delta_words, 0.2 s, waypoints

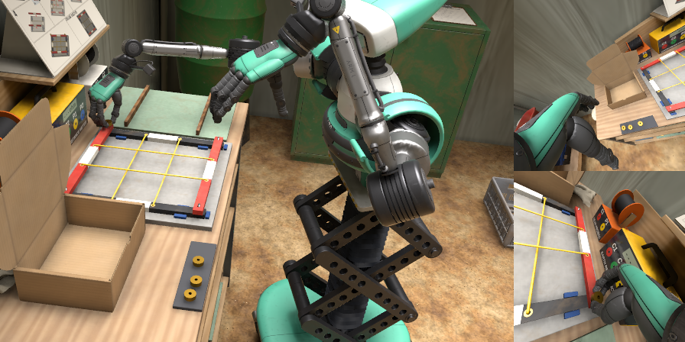R -361 782 1388, 0 100 1, -66 0 -75, 14, tips 15 31 123, 23 59 124, 5 62 124, -10 40 63, -21 39 57. L 27 433 846, 0 100 0, 98 0 18, 96, tips 15 12 123, 21 -106 124, 4 -106 125, -13 -107 122, -28 -104 102. Base. Camera 1701, 5 55 83, 100 -9 0

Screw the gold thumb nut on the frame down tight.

R up 1 near 1 cw 9 tipleft 1 close 14t505539480i497482492m500480490r500500498l500500498 L right 0 B500500500
